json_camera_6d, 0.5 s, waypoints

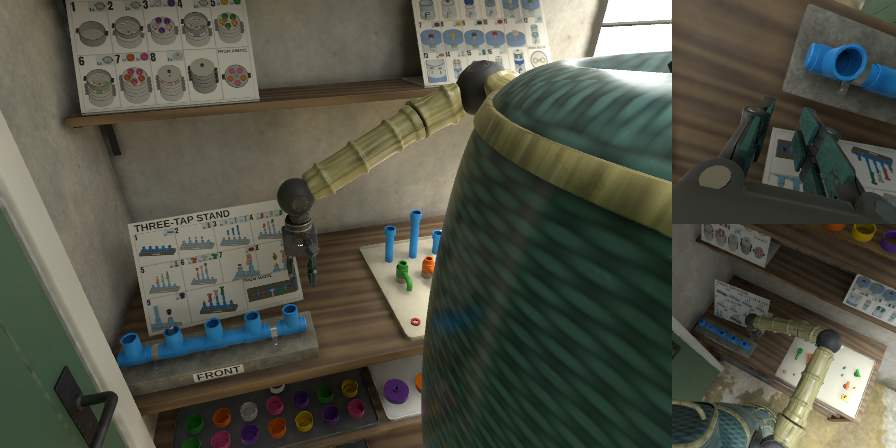R -86 139 966, 2 87 49, -97 13 -19, 33. Base. Camera 722, -4 -87 -48
{"arm": {"position": [-0.086, 0.139, 0.966], "rotation": [0.233, 0.473, -0.850, -0.972, 0.133, -0.192], "gripper": 0.033}, "base": [0.000, 0.000, 0.000]}

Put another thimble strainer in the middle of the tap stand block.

{"arm": {"position": [0.092, 0.104, 1.043], "rotation": [0.232, 0.470, -0.851, -0.972, 0.141, -0.188], "gripper": 0.033}, "base": [0.000, 0.000, 0.000]}
